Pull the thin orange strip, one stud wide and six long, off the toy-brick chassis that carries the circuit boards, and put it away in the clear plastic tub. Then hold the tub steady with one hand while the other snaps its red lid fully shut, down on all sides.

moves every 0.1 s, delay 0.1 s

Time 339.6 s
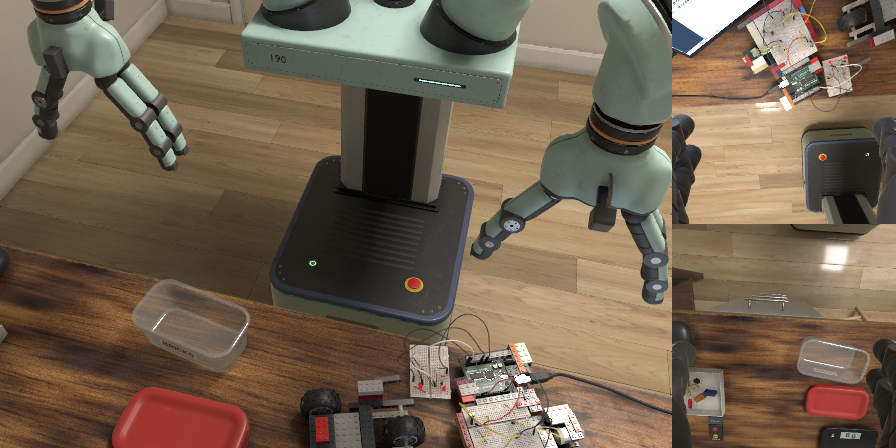C546 R427630412500600500596500473152t500408677i515590678m485590678e432535497 L564634363500600500404500527152t500592677i515409678m485409678e585544447

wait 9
L500501500500501500500
L500504500500508500500t500496500i500504500m500504500
L500507501500515500500t500493500i500508500m500508500
L500509501500518500500t500490500i500510500m500510500
L500510501500519500500t500489500i500510500m500510500
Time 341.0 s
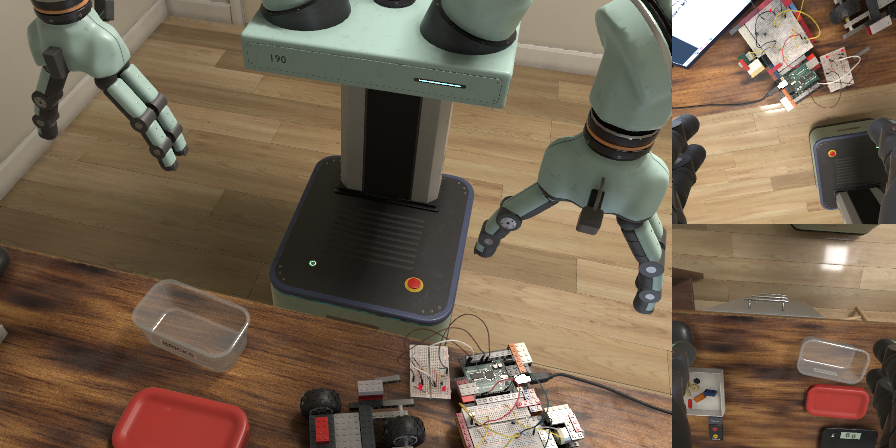C546 R427630412500600500596500473152t500408677i515590678m485590678e432535497 L564636363500600500408500540149t500587677i515416678m485416678e586544447

L500510500500519500500t500491500i500510500m500510500
L501510500500519500500t500493500i500511500m500511500
L500509501500519500500t500494500i500511500m500511500
L500509501500519500500t500494500i500511500m500511500
L500509501500519500500t500493500i500511500m500511500
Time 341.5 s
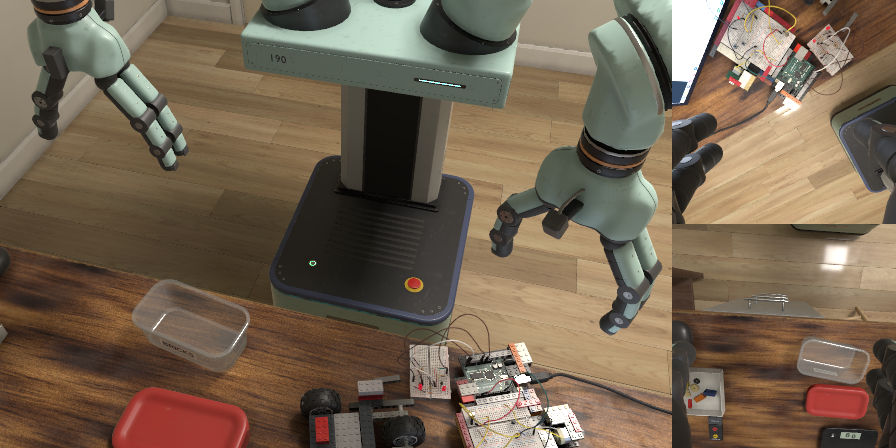C546 R427630412500600500596500473152t500408677i515590678m485590678e432535497 L564641364500600500428500570119t500574677i515432678m485432678e588546445

L500510501500519500500t500493500i500511500m500511500
L500510500500519500500t500492500i500511500m500511500
L500509500500519500500t500492500i500511500m500511500
L500509500500518500500t500491499i500512498m500512498
L500510501500518500500t500491499i500512493m500512493
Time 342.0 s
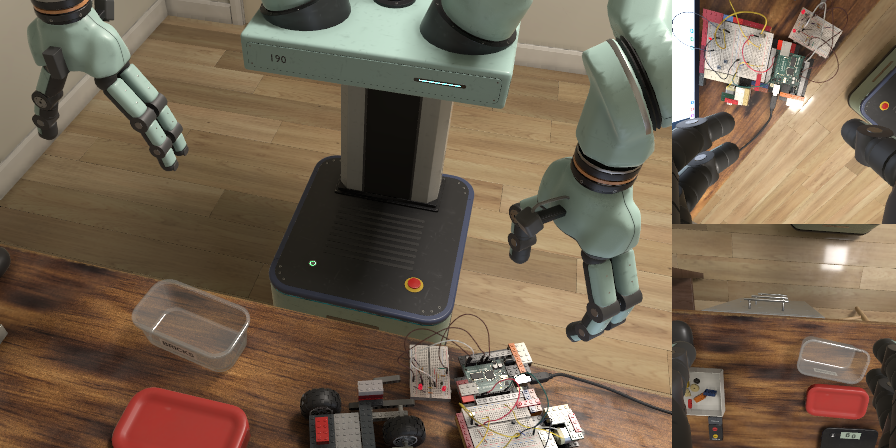C546 R427630412500600500596500473152t500408677i515590678m485590678e432535497 L564647364500600500460500592089t500561677i515450678m485450678e590548444

L500510501500519500500t500491500i500512488m500512488
L500509501500519500500t500491500i500511485m500511485
L500509500500519500500t500490497i500510488m500510488
L500509500500519500500t500489492i500509493m500509493
L500510501500519501500t500489487i500510497m500510497
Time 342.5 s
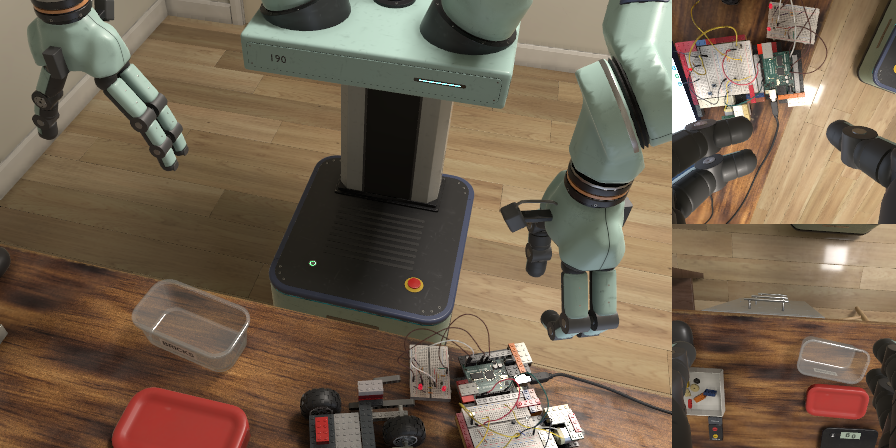C546 R427630412500600500596500473152t500408677i515590678m485590678e432535497 L564652364500600500491500600058t500548675i515467661m485467661e591550442

L500510501500518500500t500490485i500510499m500510499
L500510501500518500500t500490489i500511500m500511500
L499509500500519500500t500491494i500506500m500506500
L500509500500519500500t500492498i500505500m500505500e507506497
L501509500500519500500t500494500i500504500m500504500
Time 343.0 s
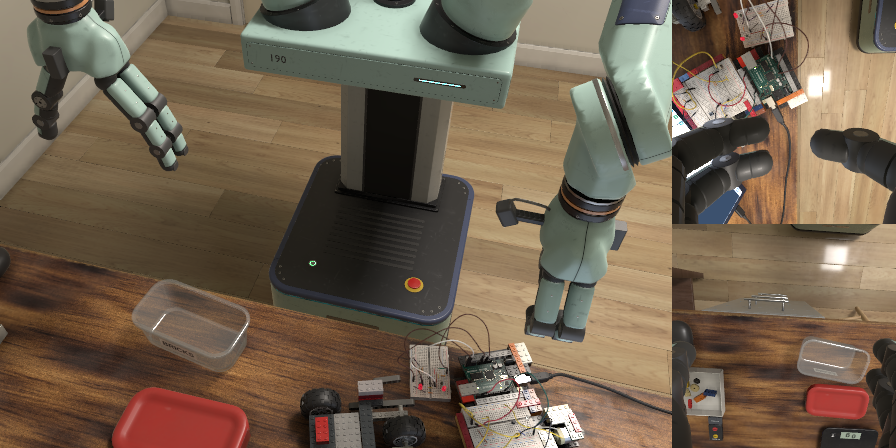C546 R427630412500600500596500473152t500408677i515590678m485590678e432535497 L564657364500600500526500597029t500531658i515480660m485480660e593552441

L501510501500519500500t500495500
L500510501500519500500t500494500
L499509500500519500500t500494500
L500509500500518500500t500495500
L500510500500518500500t500495500
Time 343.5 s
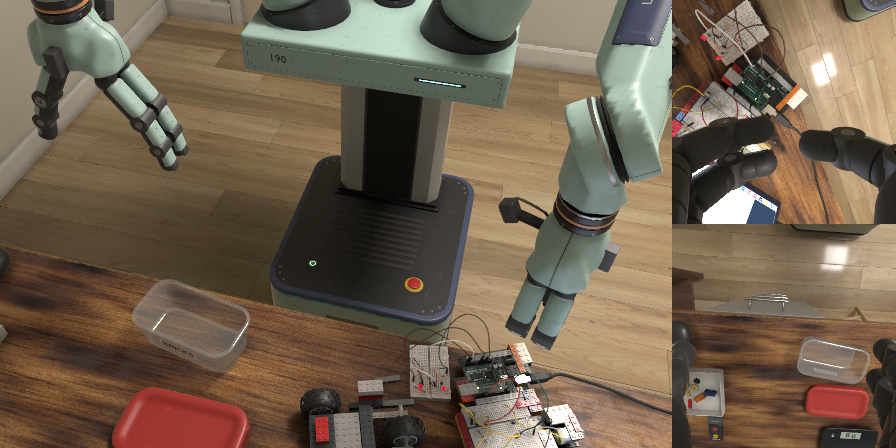C546 R427630412500600500596500473152t500408677i515590678m485590678e432535497 L564662364500600500561500580016t500522658i515483660m485483660e596556439

L500510501500519500500t500499500i500501500m500501500
L500509501500519500500t500498499i500503499m500503499
L500509500500519500500t500498500i500500501m500500501
L500510500500519500500t500498500i500501500m500501500
L500510500500519500500i500499500m500499500
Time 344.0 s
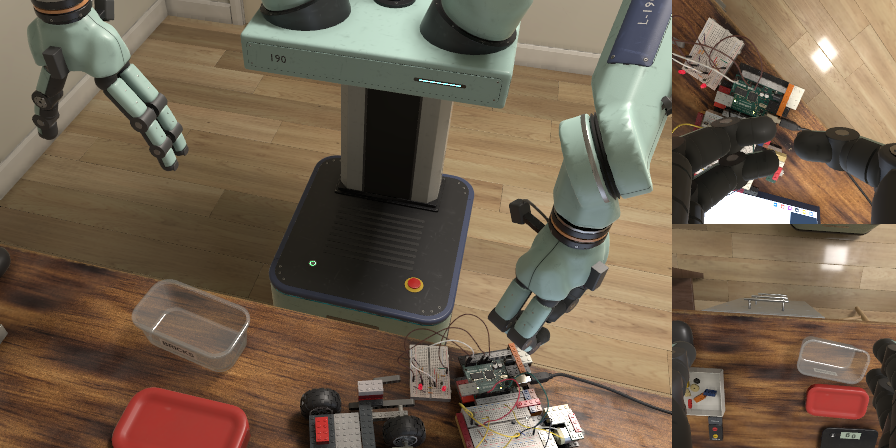C546 R427630412500600500596500473152t500408677i515590678m485590678e432535497 L564668365500600500585500553012t500519658i515484660m485484660e597559437

L500509500500519500500i500499500m500499500
L500509500500518501500
L500509500500518501500
L501509500500518500500
L500506500500511500500
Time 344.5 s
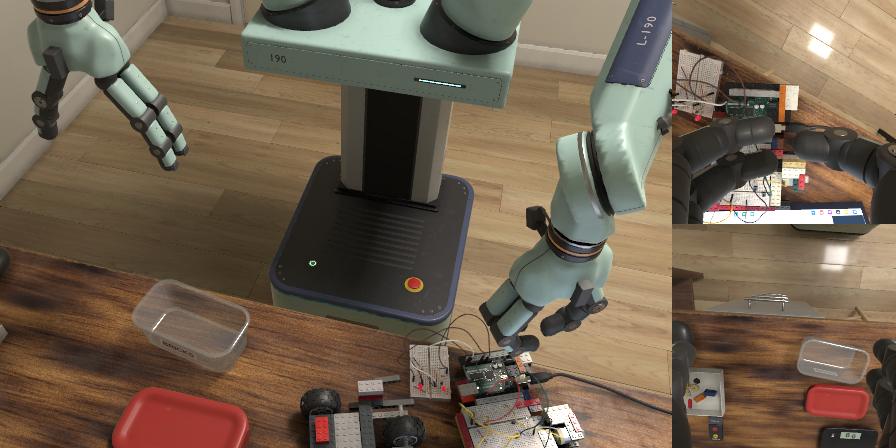C546 R427630412500600500596500473152t500408677i515590678m485590678e432535497 L564673365500600500598500521012t500518658i515484660m485484660e599562435

L499502500500504500500
hold
hold
L499516505
L498531510e504511495
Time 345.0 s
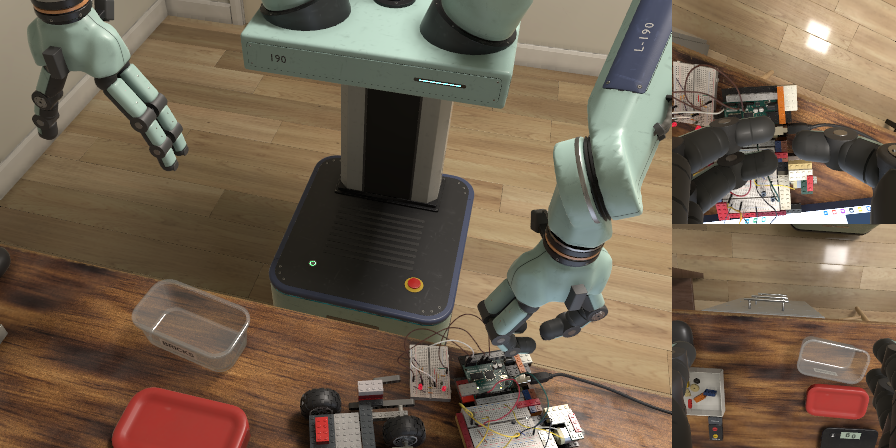C546 R427630412500600500596500473152t500408677i515590678m485590678e432535497 L564675365500600500598500518012t500518658i515484660m485484660e599563435

L498537509e503516492
L499532504e501516492
L499524501
L500516500
L500508500
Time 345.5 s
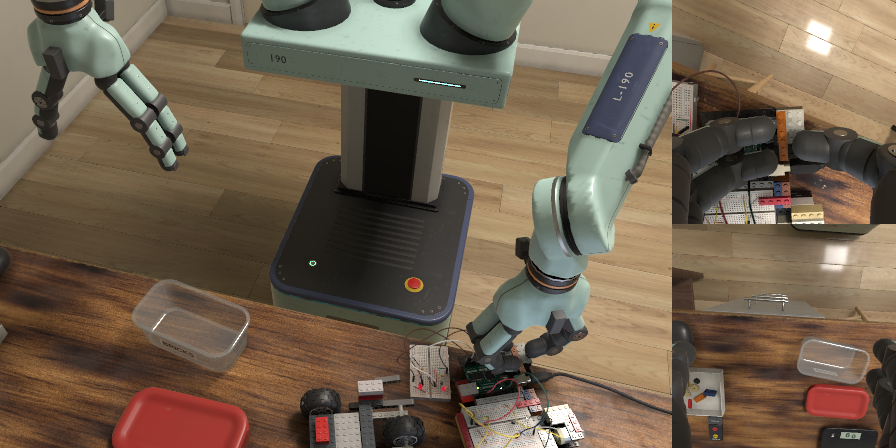C546 R427630412500600500596500473152t500408677i515590678m485590678e432535497 L563691367500600501598500518012t500518658i515484660m485484660e600571431

hold
hold
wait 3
L500501499t500498500i500501500m500502500
Lt500495500i500505500m500505500
hold
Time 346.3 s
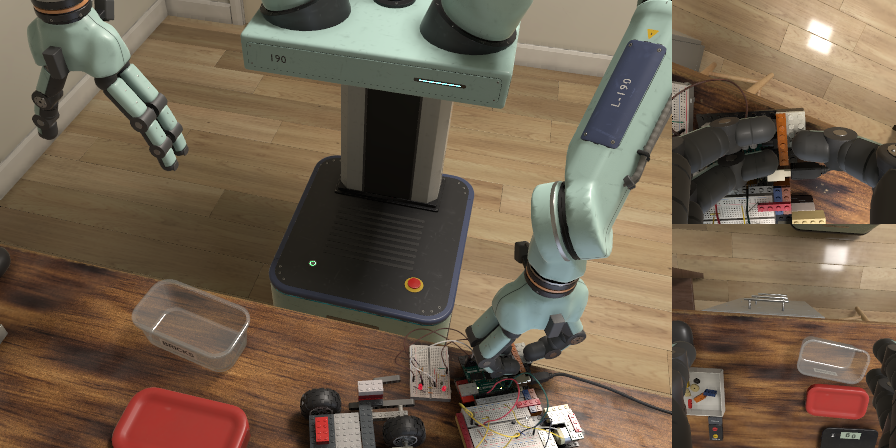C546 R427630412500600500596500473152t500408677i515590678m485590678e432535497 L563691367500600500598500518009t500516658i515485660m485485660e600571431

Lt500496500i500505500m500505500
Lt500496500i500505500m500505500
Li500505500m500501500
L501501500500500500500t500501500i500505500m500499500
L501502501499500503500t500496497i500504498m500504498
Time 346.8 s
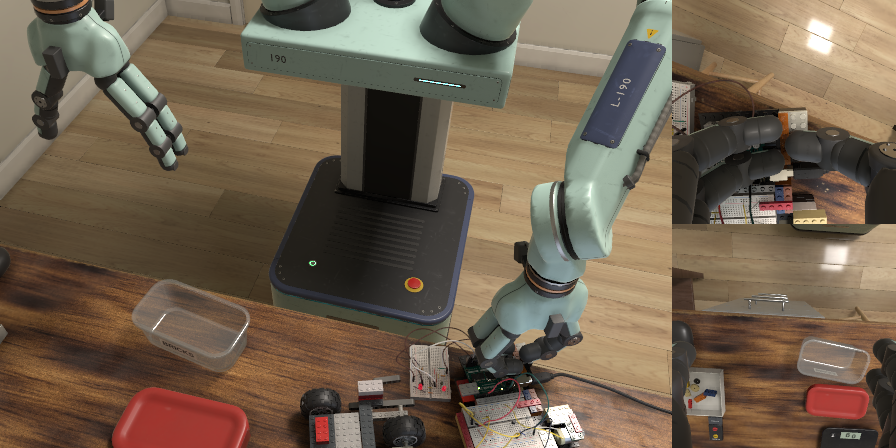C546 R427630412500600500596500473152t500408677i515590678m485590678e432535497 L563691367500600500598500518001t500513659i515490661m485489660e600571431

L502501501498500507500t500491494i500508495m500509496
L502501501498500509500t500486491i500511493m500512494
L502500500499500510500t500487492
L501499500499500509500
L501499500499500508500t500487492
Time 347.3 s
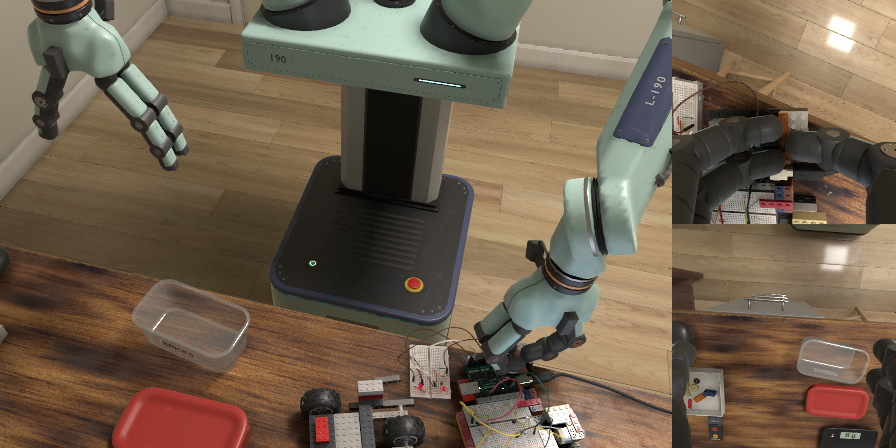C546 R427630412500600500596500473152t500408677i515590678m485590678e432535497 L563691367485599497597515518001t500513658i515490661m485490661e609572433

L501500500499500507500
L501499500499500505500
L501497500499500501500
L499496500500500498500
L499496500
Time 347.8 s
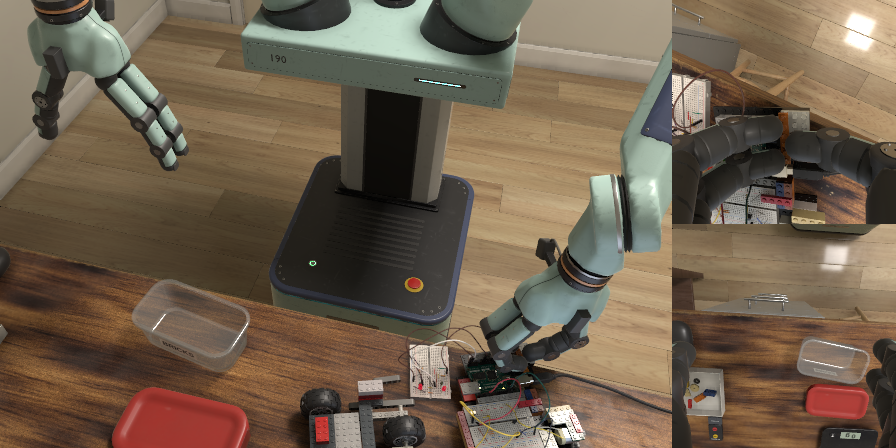C546 R427630412500600500596500473152t500408677i515590678m485590678e432535497 L564690367480598496596521517000t500513659i515490661m485490661e614572435

hold
hold
hold
hold
R486500504 L498491499501500494500
R472500508 L497479496502500489500
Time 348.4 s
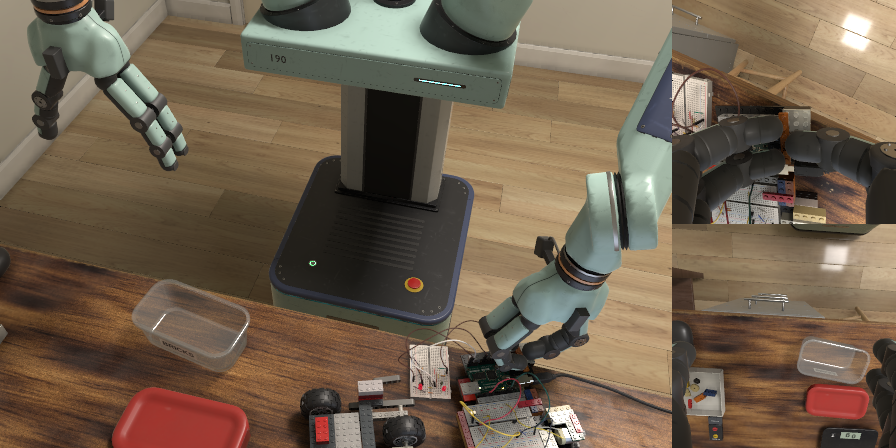C546 R427630412500600500596500473152t500408677i515590678m485590678e432535497 L563689367481598496597519517000t500513659i515490661m485490661e612572435

R464500510 L492465490502500489500
R467500510 L490458484502500492500
R481499506 L488456482501500494500
L484460485501500494500
R499500500 L472472493500503496500
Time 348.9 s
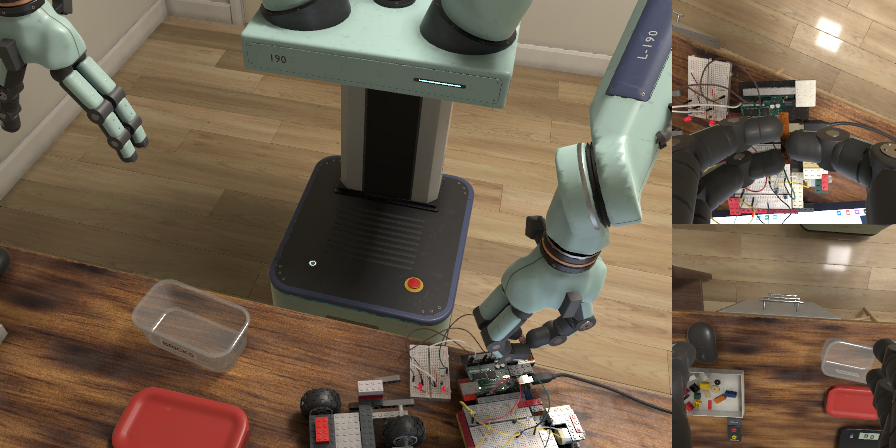C546 R413630416500600500596500473152t500408677i515590678m485590678e427536501 L560672362496600499598504518000t500513659i515490661m485490661e599564434

L462486502500506500500
L455496508499508501500e483501497
L450499510499508502500
L447501512499508502500
L448501512499509502500
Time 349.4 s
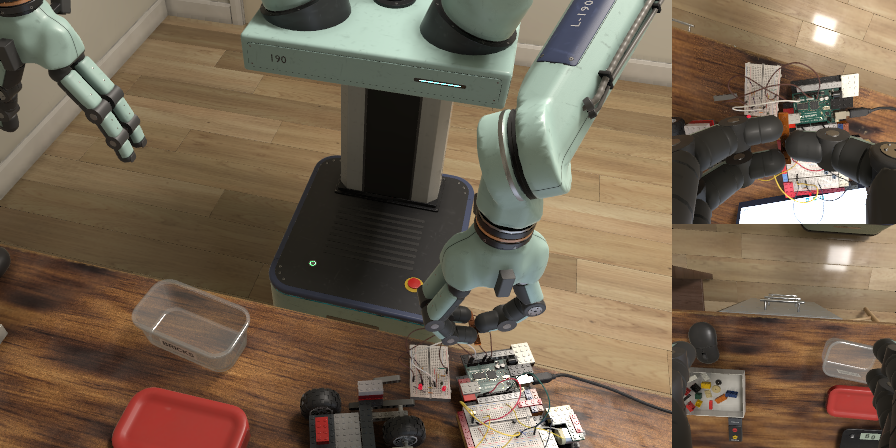C546 R412630416500600500596500473152t500408677i515590678m485590678e427536500 L540664362497600499600503507000t500513659i515490661m485490661e587563433

L449500512499509503500
L449501512499508503500
L449501512499508503500
L448501512498509502500
L448501511498509502500
